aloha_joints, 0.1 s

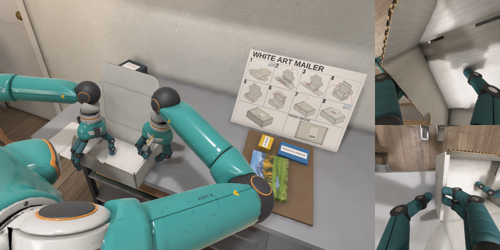R joints 58 50 -48 110 -103 89 151, 420 -130 894, 2 21 -98, -5 98 21, 18, tips 0 -19 146, 12 16 145, -12 16 146. L joints 67 37 -66 96 -98 90 45, 380 67 830, -22 -5 -97, 89 -43 -17, 104, tips 0 61 145, 12 -60 147, -12 -60 147. Torso joints 485. Base. Camera -47 -401 1503, 71 24 -67, 37 -93 5
[1.178, 0.639, -1.146, 1.680, -1.714, 1.578, 0.786, 0.83, 0.000, 0.061, 0.145, 0.012, -0.060, 0.147, -0.012, -0.060, 0.147, 1.016, 0.880, -0.835, 1.917, -1.806, 1.551, 2.631, 0.14, 0.000, -0.019, 0.146, 0.012, 0.016, 0.145, -0.012, 0.016, 0.146, 0.485, 0.000, 0.000, 0.000]

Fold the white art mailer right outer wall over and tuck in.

[1.179, 0.624, -1.157, 1.646, -1.690, 1.601, 0.773, 0.71, 0.000, 0.047, 0.147, 0.012, -0.059, 0.148, -0.012, -0.060, 0.146, 1.016, 0.877, -0.842, 1.918, -1.819, 1.551, 2.635, 0.16, 0.000, -0.019, 0.146, 0.012, 0.019, 0.147, -0.012, 0.019, 0.147, 0.484, 0.000, 0.000, 0.000]
